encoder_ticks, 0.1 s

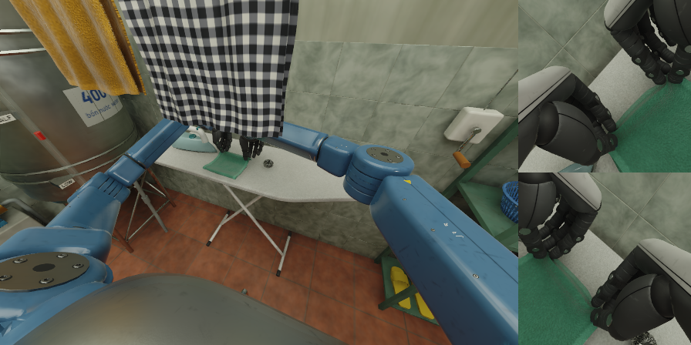R joints 85 -15 -91 56 -127 62 -114, 811 379 932, 0 11 -99, 96 27 3, 1, tips 22 49 177, 30 70 178, 6 71 178, -18 70 173, -39 72 155. L joints 43 54 -25 85 67 -72 -8, 820 518 932, 1 0 -100, -94 34 -1, 0, tips 22 -53 176, 30 -77 177, 6 -71 178, -18 -70 172, -39 -73 155. Torso joints 343. Camera 138 38 1465, 70 28 -66, 37 -93 0
3010,1882,1014,2683,608,2756,749,1,22,49,177,30,70,178,6,71,178,-18,70,173,-39,72,155,2540,2667,1760,3020,2805,1231,1951,0,22,-53,176,30,-77,177,6,-71,178,-18,-70,172,-39,-73,155,343

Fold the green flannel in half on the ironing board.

3011,1883,1015,2684,609,2756,748,0,22,54,175,30,68,177,6,71,177,-18,70,173,-39,72,155,2540,2667,1760,3020,2805,1231,1951,0,22,-55,176,29,-77,178,6,-70,177,-18,-70,172,-39,-73,155,343
